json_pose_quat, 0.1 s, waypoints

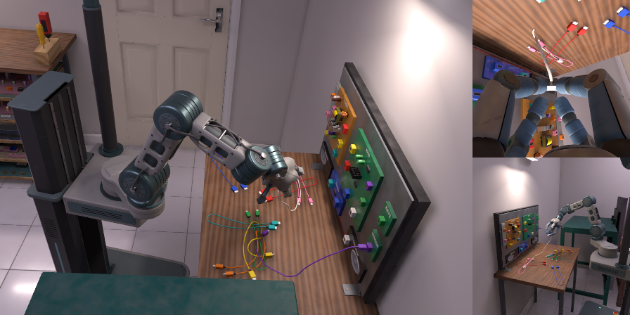R 583 59 237, 21 66 -73, -40 73 55, 20, tips 0 -20 156, 21 0 156, 0 20 157, -20 0 157. Base. Camera 528 -918 1068, -9 78 -62, 98 18 9
{"arm": {"position": [0.583, 0.059, 0.237], "rotation": [0.171, -0.159, 0.915, 0.329], "gripper": 0.020, "thumb": [0.000, -0.020, 0.156], "index": [0.021, 0.000, 0.156], "middle": [0.000, 0.020, 0.157], "ring": [-0.020, 0.000, 0.157]}, "base": [0.000, 0.000, 0.000]}

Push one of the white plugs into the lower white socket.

{"arm": {"position": [0.584, -0.020, 0.259], "rotation": [0.210, -0.077, 0.927, 0.301], "gripper": 0.005, "thumb": [0.000, 0.002, 0.145], "index": [-0.014, 0.000, 0.133]}, "base": [0.000, 0.000, 0.001]}
